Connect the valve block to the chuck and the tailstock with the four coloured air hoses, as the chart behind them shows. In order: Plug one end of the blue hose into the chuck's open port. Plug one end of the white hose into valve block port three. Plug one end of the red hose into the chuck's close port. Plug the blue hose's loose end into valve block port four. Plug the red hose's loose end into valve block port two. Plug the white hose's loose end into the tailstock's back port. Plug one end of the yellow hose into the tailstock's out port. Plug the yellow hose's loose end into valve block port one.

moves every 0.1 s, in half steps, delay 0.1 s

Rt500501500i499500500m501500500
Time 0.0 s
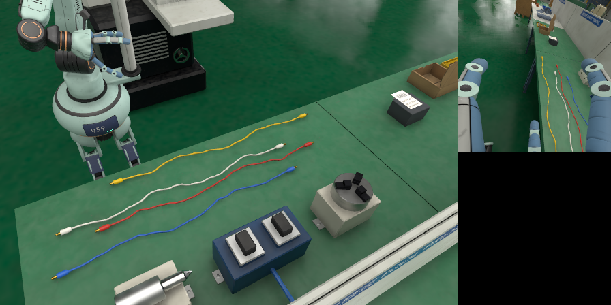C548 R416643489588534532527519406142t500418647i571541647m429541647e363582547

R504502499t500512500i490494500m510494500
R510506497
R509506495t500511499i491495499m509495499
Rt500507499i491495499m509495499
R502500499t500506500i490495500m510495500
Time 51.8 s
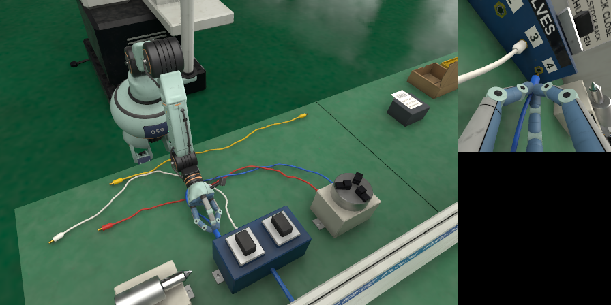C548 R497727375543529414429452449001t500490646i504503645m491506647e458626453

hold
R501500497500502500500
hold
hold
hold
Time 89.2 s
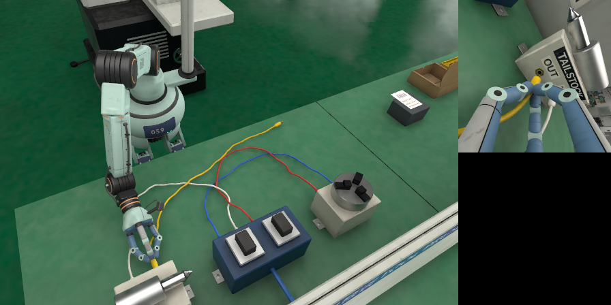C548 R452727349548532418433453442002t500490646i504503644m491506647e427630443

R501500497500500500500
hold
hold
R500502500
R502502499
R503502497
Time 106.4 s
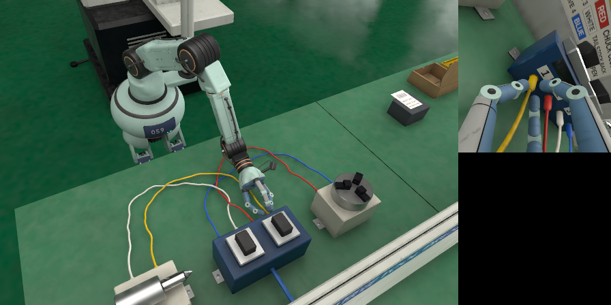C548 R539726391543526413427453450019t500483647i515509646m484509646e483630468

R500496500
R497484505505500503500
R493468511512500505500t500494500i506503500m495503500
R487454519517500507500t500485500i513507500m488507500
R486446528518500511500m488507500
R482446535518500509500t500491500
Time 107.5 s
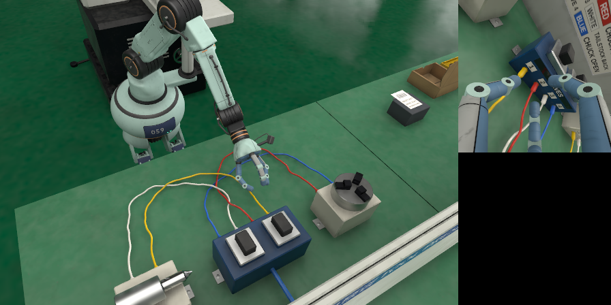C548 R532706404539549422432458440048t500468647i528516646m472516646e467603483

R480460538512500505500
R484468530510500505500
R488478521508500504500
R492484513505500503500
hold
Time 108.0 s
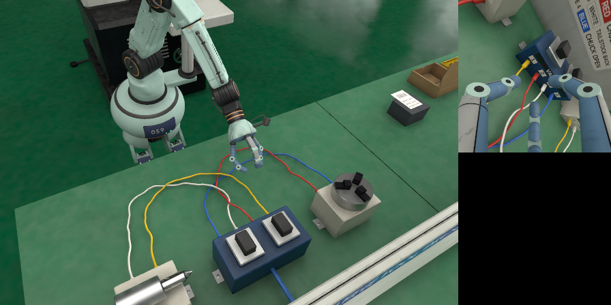C548 R527697414537558427434461436048t500468647i528516646m472516646e458593492

R499498503
hold
hold
hold
hold
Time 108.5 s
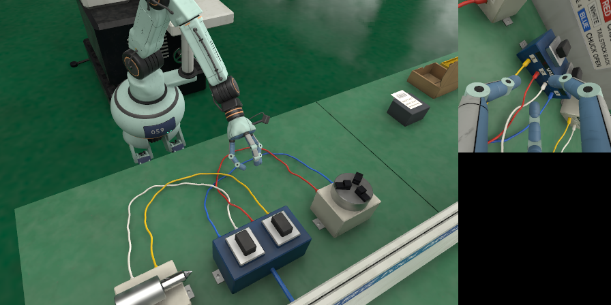C548 R526696415536559427434461436048t500468647i528516646m472516646e456592493

hold
hold
hold
hold
hold
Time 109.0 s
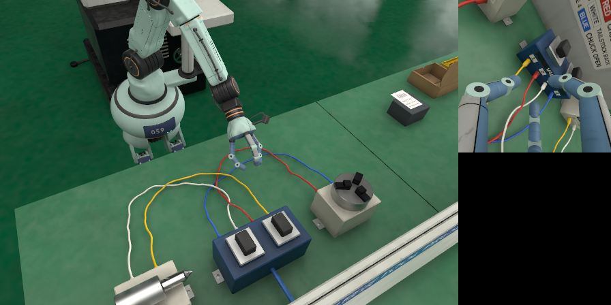C548 R526696415536559427434461436048t500468647i528516646m472516646e456592493

done
